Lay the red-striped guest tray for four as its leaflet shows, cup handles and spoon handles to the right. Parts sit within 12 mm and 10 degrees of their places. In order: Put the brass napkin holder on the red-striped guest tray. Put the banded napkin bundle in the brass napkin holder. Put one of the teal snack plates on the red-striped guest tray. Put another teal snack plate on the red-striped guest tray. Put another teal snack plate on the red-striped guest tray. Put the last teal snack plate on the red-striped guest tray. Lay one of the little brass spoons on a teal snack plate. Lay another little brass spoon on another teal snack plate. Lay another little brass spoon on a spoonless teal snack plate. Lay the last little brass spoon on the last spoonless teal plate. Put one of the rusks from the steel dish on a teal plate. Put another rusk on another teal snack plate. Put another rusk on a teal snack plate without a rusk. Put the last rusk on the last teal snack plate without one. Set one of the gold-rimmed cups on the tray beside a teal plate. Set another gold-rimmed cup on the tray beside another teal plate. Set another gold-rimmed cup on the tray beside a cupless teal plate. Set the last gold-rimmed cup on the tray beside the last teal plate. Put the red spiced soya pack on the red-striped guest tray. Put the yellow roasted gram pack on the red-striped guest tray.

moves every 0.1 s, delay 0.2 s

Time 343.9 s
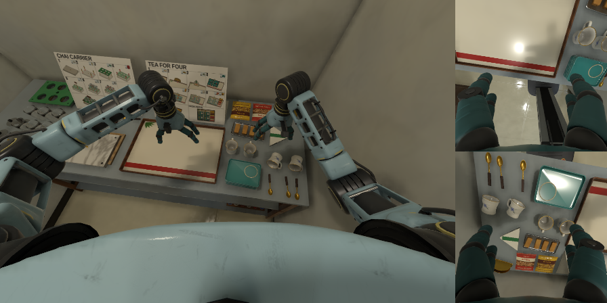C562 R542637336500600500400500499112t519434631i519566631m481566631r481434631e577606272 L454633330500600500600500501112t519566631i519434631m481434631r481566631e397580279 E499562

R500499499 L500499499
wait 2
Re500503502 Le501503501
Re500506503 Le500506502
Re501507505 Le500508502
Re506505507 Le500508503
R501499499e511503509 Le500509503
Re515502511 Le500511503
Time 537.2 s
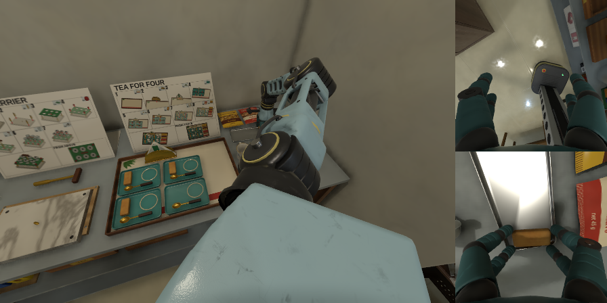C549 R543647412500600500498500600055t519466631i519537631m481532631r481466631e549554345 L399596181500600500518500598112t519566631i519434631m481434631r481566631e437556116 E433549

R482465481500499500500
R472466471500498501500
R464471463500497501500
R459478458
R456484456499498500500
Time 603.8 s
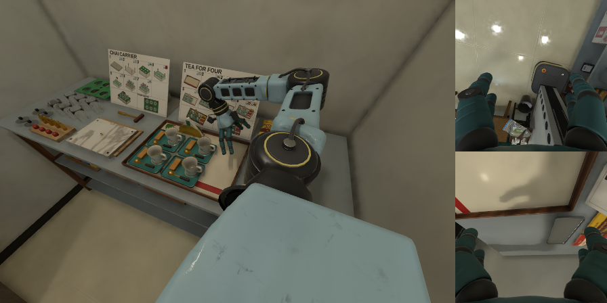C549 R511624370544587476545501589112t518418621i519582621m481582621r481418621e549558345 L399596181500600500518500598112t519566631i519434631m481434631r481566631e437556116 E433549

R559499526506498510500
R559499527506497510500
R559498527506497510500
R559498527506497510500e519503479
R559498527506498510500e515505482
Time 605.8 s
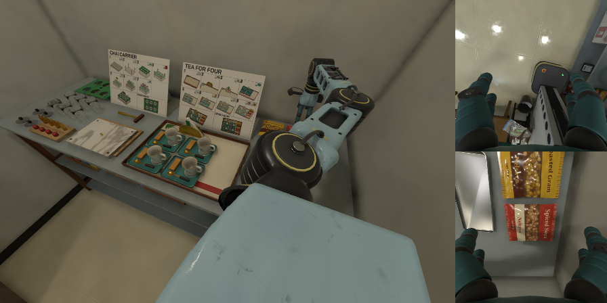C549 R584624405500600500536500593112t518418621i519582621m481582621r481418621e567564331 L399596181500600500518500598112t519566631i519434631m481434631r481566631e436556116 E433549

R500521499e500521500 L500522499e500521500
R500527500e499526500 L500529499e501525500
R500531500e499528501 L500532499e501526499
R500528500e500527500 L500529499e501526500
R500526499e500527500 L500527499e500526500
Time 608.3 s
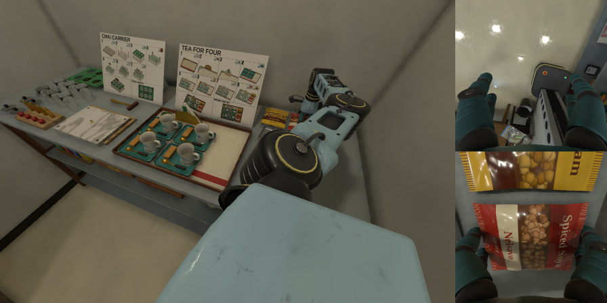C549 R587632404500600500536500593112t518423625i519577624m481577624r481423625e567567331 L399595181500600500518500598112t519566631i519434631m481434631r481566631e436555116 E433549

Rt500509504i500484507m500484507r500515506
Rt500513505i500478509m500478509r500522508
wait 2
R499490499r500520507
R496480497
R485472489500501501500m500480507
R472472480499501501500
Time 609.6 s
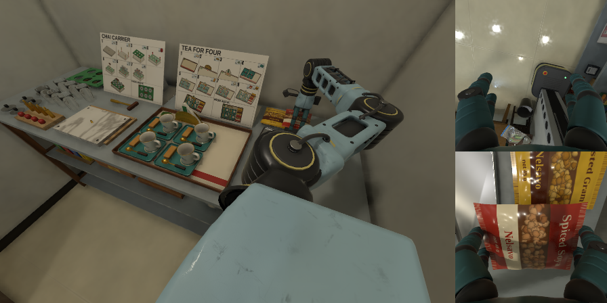C549 R574620396500600500537500593112t518425625i519575625m481575626r481425625e576563319 L399595181500600500518500598112t519566631i519434631m481434631r481566631e436556116 E433549

R445495463497500502500
R445496463497500502500e504506489
R445497463497500502500
R445498463497500502500
R445500463
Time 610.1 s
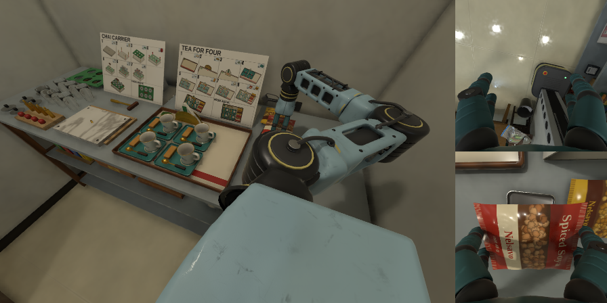C549 R550618379499600497537503593112t518425625i519575625m481575626r481425625e581564311 L399596181500600500518500598112t519566631i519434631m481434631r481566631e436556116 E433549

R445501463497500502500e497503506
R445501464e494503512
R444501464497500502500e492505516
R445502463e488503521
R445503463497500502500e487501524
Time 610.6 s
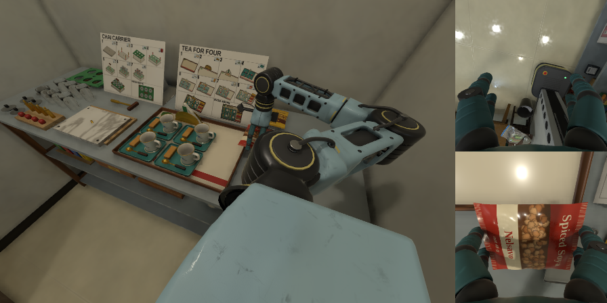C549 R525617364498600495537506593112t518425625i519575625m481575626r481425625e580565312 L399596181500600500518500598112t519566631i519434631m481434631r481566631e437556116 E433549

R445505463e483499529
R447507464497500502500e479498532
R450509466e474497534
R459512472e476499529
R470514479498499501500
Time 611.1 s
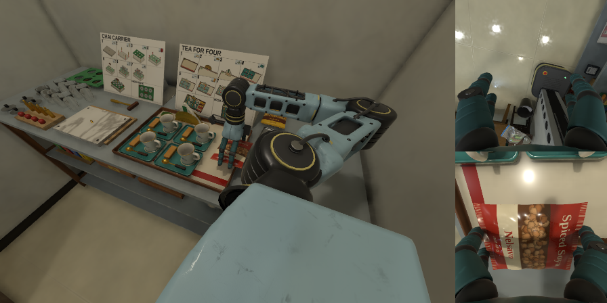C549 R501619348497600492537509593112t518425625i519575625m481575626r481425625e574565324 L399596181500600500518500598112t519566631i519434631m481434631r481566631e437556116 E433549

R483510488
hold
hold
hold
R501506500500500501500
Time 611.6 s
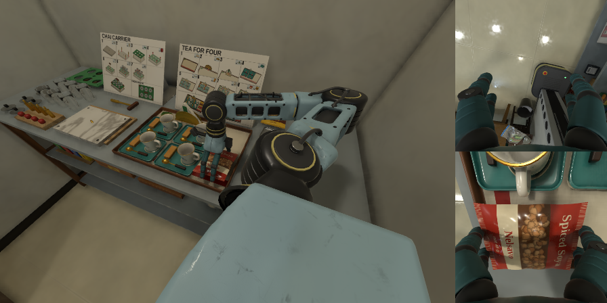C549 R489624339497599490536511593112t518425625i519575625m481575626r481425625e566564333 L399596181500600500518500598112t519566631i519434631m481434631r481566631e437555116 E433549

R501512500
R501514500500500501500
R501511499
R501507499
Rt500508504i500485506m500485506r500515506
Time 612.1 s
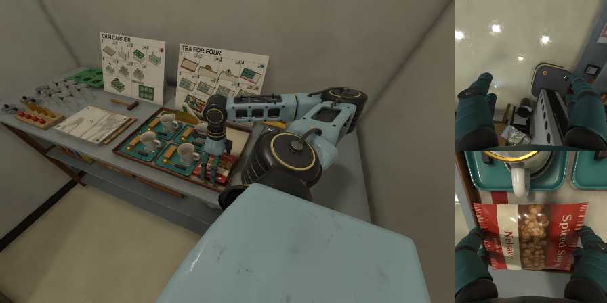C549 R489627339496599489536511593112t518425625i519575625m481575626r481425625e566564333 L399596181500600500518500598112t519566631i519434631m481434631r481566631e437555116 E433549

Rt500503501i500495502m500495502r500505502
Rt500499499i500501499m500501499r500499499
Rt500497498i500503498m500503498r500497498
Rt500497498i500503498m500503498r500497498
hold
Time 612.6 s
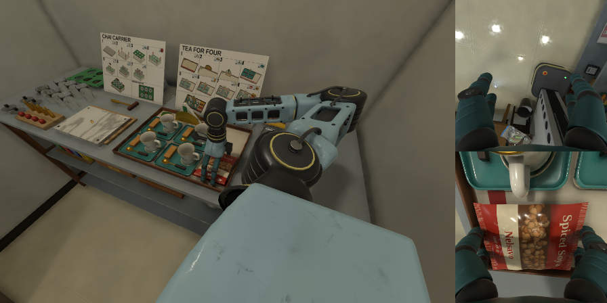C549 R489629339496599490536511593112t518424625i519577624m481577625r481424625e566563333 L399596181500600500518500598112t519566631i519434631m481434631r481566631e437556117 E433549

hold
hold
Ri500501499
Rm500501499
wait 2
R502487501
R506476503
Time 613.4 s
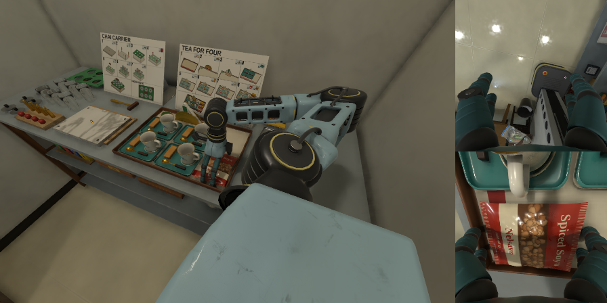C549 R489629339495599490536511593112t518421623i519580622m481579622r481421623e566563333 L399596181500600500518500598112t519566631i519434631m481434631r481566631e437555116 E433549

R520473510500500500500m500501500e516505482
R537479519501500499500e522507472
R550487527t500499500e527507464
R555492531502500499500m500499500
R556496534m500499500r500499499
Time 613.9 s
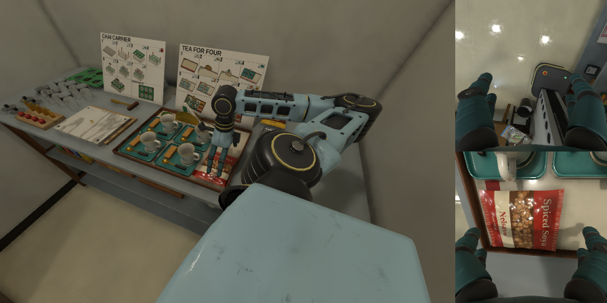C549 R497621344495599490536511593112t518421623i519580622m481581622r481421623e571565327 L399596181500600500518500598112t519566631i519434631m481434631r481566631e437556116 E433549

R555498536502500498500e515498474
R554499537502500498500e510500480
R553500539502500498500e506500487
R552500541503500498500e504498492
R550501543e501498499
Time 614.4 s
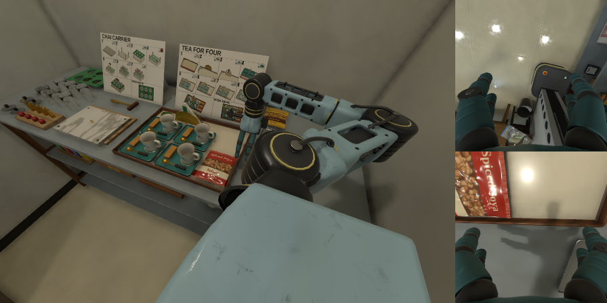C549 R520619360496600492536509593112t518420623i519580622m481580622r481420622e579566314 L399596181500600500518500598112t519566631i519434631m481434631r481566631e437556116 E433549

R548501544503500498500
R546501546503500498500
R544502548503500498500
R541502550503500498500
R538503553503500498500e483499529
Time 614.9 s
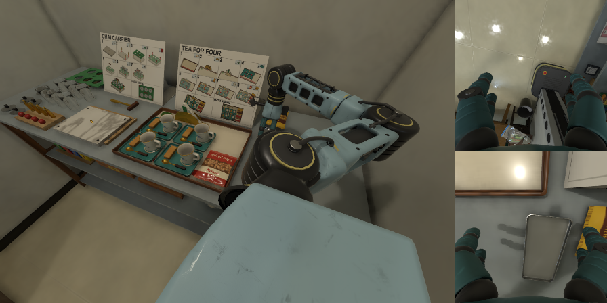C549 R541620379497600495536506593112t518420623i519580622m481580622r481420622e579565314 L399596181500600500518500598112t519566631i519434631m481434631r481566631e437555116 E433549

R534504555503500498500
R527505556503500498500
R519506555504500498500
R509507548
R501507537
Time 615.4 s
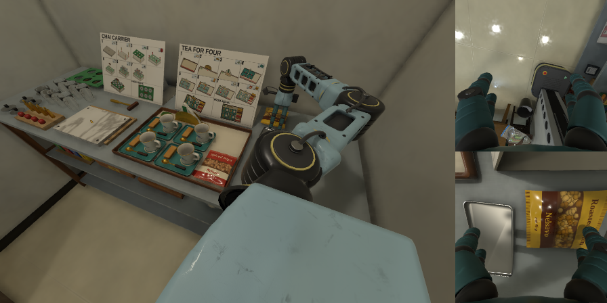C549 R556621403498600497536504593112t518420623i519580622m481580622r481420622e570563327 L399596181500600500518500598112t519566631i519434631m481434631r481566631e437555116 E433549

R498504522
hold
R500499503
hold
R501499500501500499500 L501500499
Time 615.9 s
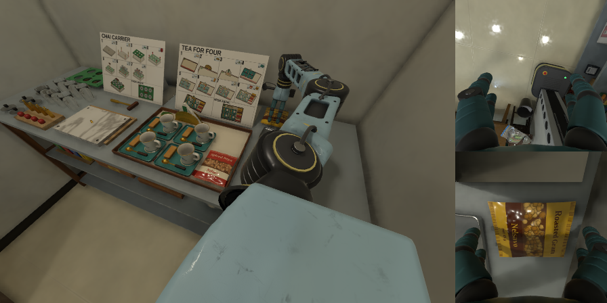C549 R557624415499600499536501593112t518420623i519580622m481580622r481420622e558562340 L399596181500600500518500598112t519566631i519434631m481434631r481566631e437555116 E433549

hold
hold
R506506496
R511514493501500500500
R511520494
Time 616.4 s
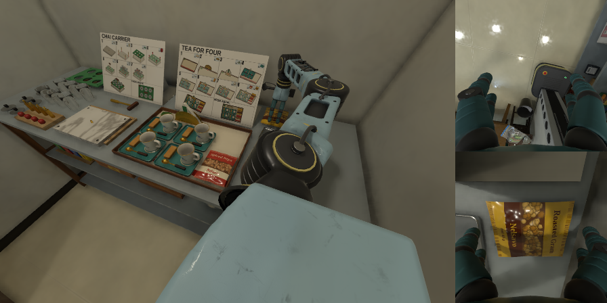C549 R557624416500600500536500593112t518420623i519580622m481580622r481420622e558562340 L399596181500600500518500598112t519566631i519434631m481434631r481566631e437555116 E433549

R507520496
R503514498
hold
hold
Rt500507504i500495504m500495504r500505504
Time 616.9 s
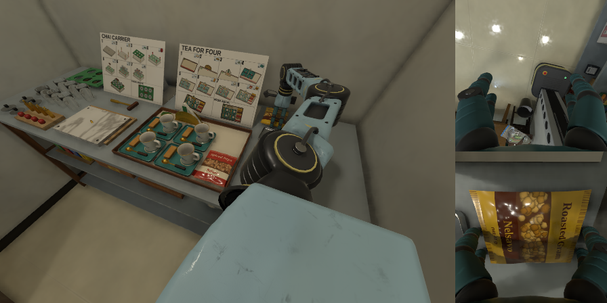C549 R560632414500600500536500593112t518420623i519580622m481580622r481420622e559564338 L399596181500600500518500598112t519566631i519434631m481434631r481566631e437555116 E433549

Ri500491506m500491506r500509506
Rt500506504i500496503m500497503r500505504
Rt500501500i500499500m500499500r500499500
Rt500505502i500492503m500493503r500506503
Rt500510504i500484507m500484506r500515506
Rt500514506i500479508m500479508r500521507
hold
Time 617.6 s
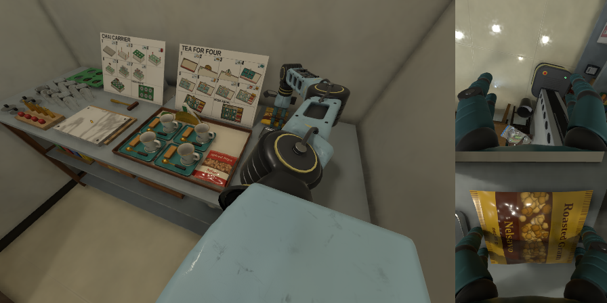C549 R560632414500600500536500593112t518424625i519577624m481576625r481423625e559564339 L399596181500600500518500598112t519566631i519434631m481434631r481566631e437556116 E433549

Rr500518506
hold
Rr500518507
hold
R501499499
R501491497
R501482492
R503477478
R503475463501500500500
R501477450502501499500e543502450
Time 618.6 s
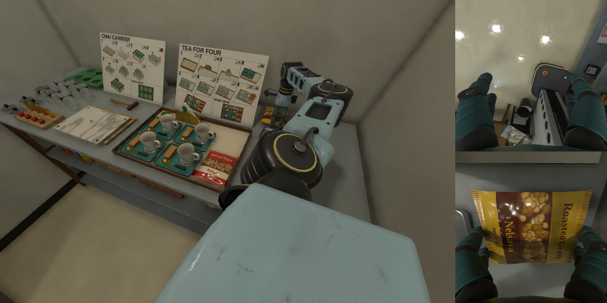C549 R560629413500600500536500593112t518426626i519576625m481576625r481425625e561563337 L399596181500600500518500598112t519566631i519434631m481434631r481566631e437555116 E433549

R495479443e539501447
R486481441501500500500e532502448
R478483442501500500500
R469485446501500500500
R462487451
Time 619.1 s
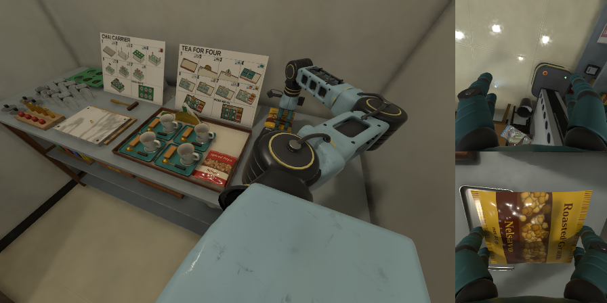C549 R559620393501600504536496593112t518426626i519576625m481576625r481425625e577563317 L399596181500600500518500598112t519566631i519434631m481434631r481566631e436556116 E433549

R454489457500500500500
R449491463500500500500e501501496
R444494469500500500500
R442498474500500500500i500479508r500517507
R440505481501500500500
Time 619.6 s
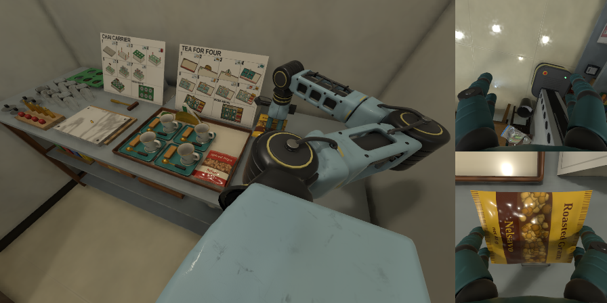C549 R542614373503600507536492593112t518426626i519576625m481576625r481425625e583562305 L399596181500600500518500598112t519566631i519434631m481434631r481566631e436556116 E433549

R440512489e484502536
R445520502501500501500e479503541
R452524513501500501500e474502543
R462524519501500500500e475499538
R473519518e477499530
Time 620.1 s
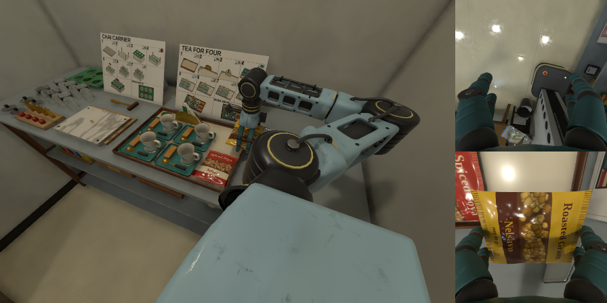C549 R517617366504599509536490593112t518426626i519576625m481575625r481425626e578562318 L399596181500600500518500598112t519566631i519434631m481434631r481566631e437556116 E433549

R485512512
R493505505501500501500
hold
hold
R501499500
